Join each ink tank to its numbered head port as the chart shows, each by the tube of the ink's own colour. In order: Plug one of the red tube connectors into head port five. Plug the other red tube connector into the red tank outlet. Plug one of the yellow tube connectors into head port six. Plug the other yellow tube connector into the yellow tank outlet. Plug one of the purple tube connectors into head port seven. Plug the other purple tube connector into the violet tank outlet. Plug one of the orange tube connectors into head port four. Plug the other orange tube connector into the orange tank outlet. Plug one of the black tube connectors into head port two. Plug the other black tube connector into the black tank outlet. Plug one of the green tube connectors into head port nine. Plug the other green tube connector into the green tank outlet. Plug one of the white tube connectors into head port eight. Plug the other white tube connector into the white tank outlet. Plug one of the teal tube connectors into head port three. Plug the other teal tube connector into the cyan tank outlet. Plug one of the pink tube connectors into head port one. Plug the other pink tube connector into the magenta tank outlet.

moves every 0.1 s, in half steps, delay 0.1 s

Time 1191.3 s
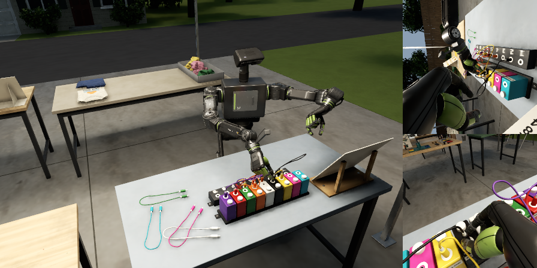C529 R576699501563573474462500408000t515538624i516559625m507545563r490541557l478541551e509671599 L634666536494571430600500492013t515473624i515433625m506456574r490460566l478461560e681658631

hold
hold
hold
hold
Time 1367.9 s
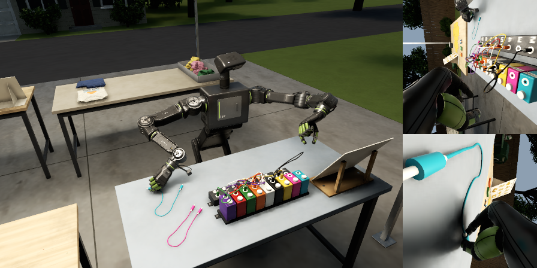C529 R428729521425565510487500401001t514535624i516558626m507544568r490542561l478540555e416674593 L619666518496571430600500494013t515473624i516434626m507456574r490460566l479461559e644655617

hold
R501500502t502508498i501491498m500500501
R501496502t503513495i502486495m500500499r500500499l501500499
Rt503516495i503483494m500500497r500500498l500500498
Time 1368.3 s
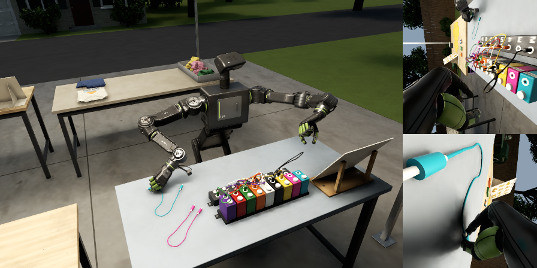C529 R428729521425565510487500401001t514535624i516558626m507544569r490542561l478540555e416674593 L619666518496571430600500494013t515473624i516434626m507456574r490460566l479461559e644655617

R500496504r500501497l500501498
Rt502512496i502488496m500500497l500501498
Rt502508498i501492498m500501497r499501498l500501498
R501498502
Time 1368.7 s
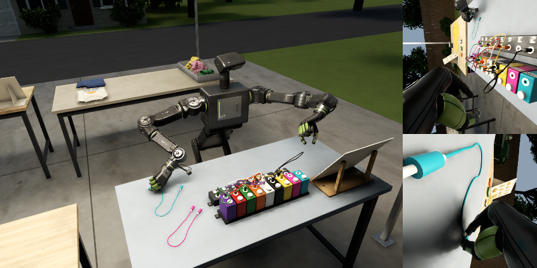C529 R428729522425566510487500401000t515535624i516557626m507544566r490542558l478541553e416673593 L619666518496571430600500494013t515473624i516434626m507456574r490460566l479461559e644655617

Rm500501499
R501486502l501500500 L509502512
R501468502 L525508527
R503446501499500496500 L542512544500502500500
